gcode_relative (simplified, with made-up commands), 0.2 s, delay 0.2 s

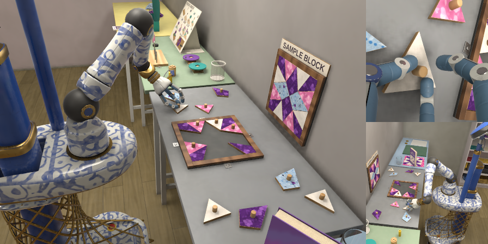R 457 268 34, 63 -35 -70, -12 -93 36, 27, tips 0 -22 147, 18 11 147, -18 10 147. Base. Camera 166 -861 685, 23 81 -55, 97 -26 2

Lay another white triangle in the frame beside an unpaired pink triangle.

G91 G1 X0.0 Y0.0 Z0.0 A0.0 B0.0 C0.0 S20.2
M100 (thumb) 0.0 5.0 0.0
M100 (index) -3.2 -1.5 -0.1
M100 (middle) 3.3 -1.2 0.1
